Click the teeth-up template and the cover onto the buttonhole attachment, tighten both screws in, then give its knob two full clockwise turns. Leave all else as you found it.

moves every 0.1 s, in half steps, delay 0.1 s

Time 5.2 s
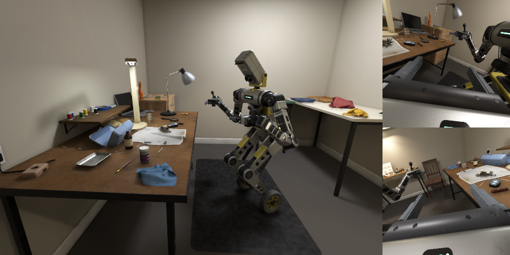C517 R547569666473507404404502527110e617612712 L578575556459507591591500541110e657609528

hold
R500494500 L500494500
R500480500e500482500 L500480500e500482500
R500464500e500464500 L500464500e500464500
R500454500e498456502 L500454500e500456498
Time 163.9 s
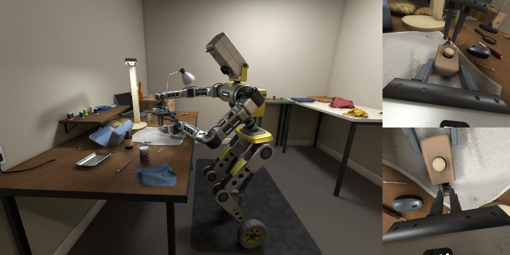C517 R441599599499600498432498427016e498541644 L455604581442534574579500562060e526587480

R500500500500382502500e500494500
R500500500502384502500
R500502500502416502500
R500502500500464500484
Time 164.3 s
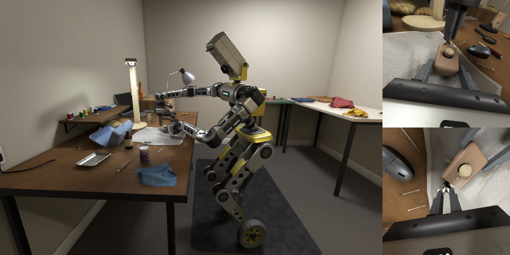C517 R441599599499600498510498400016e498540644 L455604581442534574579500562060e526586480

hold
hold
hold
hold
R500500500500534500500
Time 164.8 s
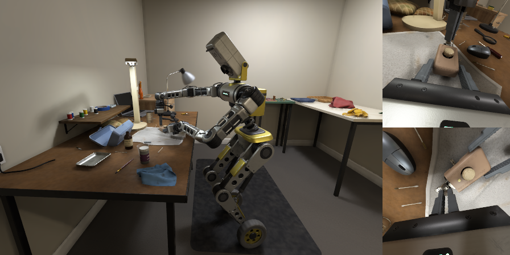C517 R441599599499600498518498402009e498541643 L455604581442534574579500562060e527586480

R500500500500584498500
R500500500498610498500
R500500500498616498500
R500500500498618498500e500494502
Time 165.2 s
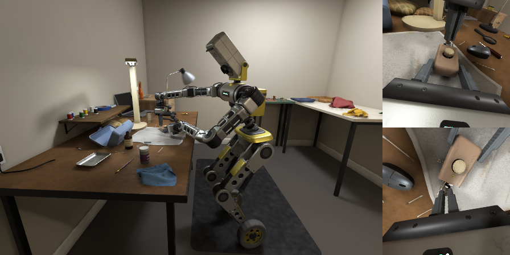C517 R440599599499600498467498406009e498541643 L455604581442534574579500562060e527586480

R500500500500618498500
R500498500500618498500
R500500500498618498500
R500500500498618498500
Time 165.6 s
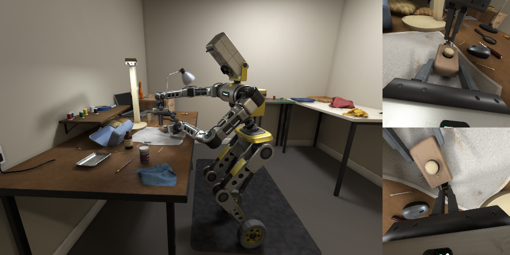C517 R440599599499600499406499466009e498541643 L455604581442534574579500562060e526586480

R500500502498618498500
R500500500500618498500
R500500500500618498500
R500500500500618498500
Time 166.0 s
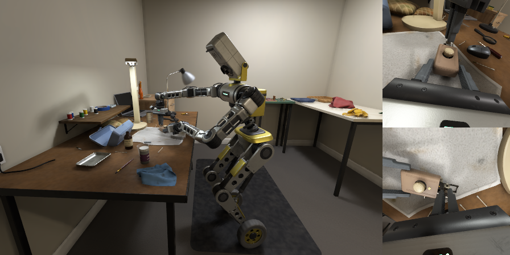C517 R441600599499600498414500551009e498542643 L455604581442534574579500562060e526586480

R500500500498618498500
R500500500498618498500
R500498500498618498500e500498500
R500500500500618498500
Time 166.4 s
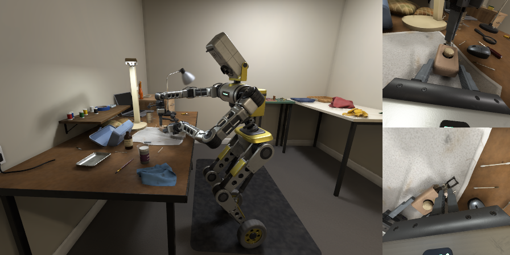C517 R440600599499600498485502599009e498543643 L455604581442534574579500562060e526586480

R500500500500618496500
R500500500498618498500
R500500500498618498500
R500498500498618498500e500496502
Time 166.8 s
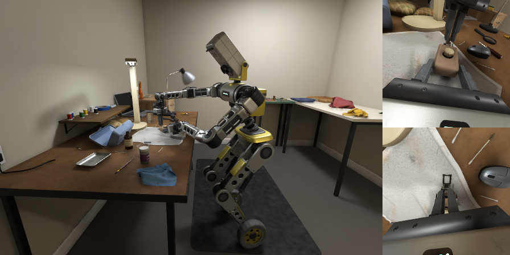C517 R440600599499600498567502574009e498543643 L455604581442534574579500562060e527586480

R500500500500618498500
R500498500500618498500
R500500500498616498500
R500500500498584498500
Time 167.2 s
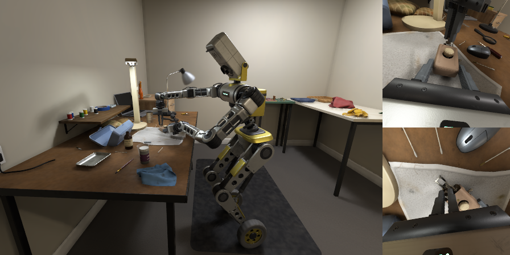C517 R441599599499600499600501495009e498543643 L455604581442534574579500562060e526586480

R500500500500536500513
R500500500500508500500
hold
hold
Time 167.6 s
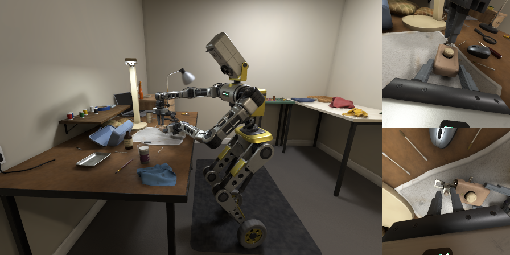C517 R441600599499600498591500458022e499543643 L455604581442534574579500562060e526586480

hold
hold
R500494500500452502500
R502488496500402502512
R512484486502382502500
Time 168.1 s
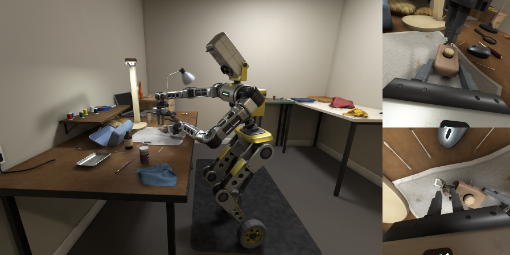C517 R441599599499600498598501482022e499543644 L455604581442534574579500562060e526586480

R524484472502382502500
R536490458502382502500
R542500452500382502500e498496498
R534512460500382502500e498496498
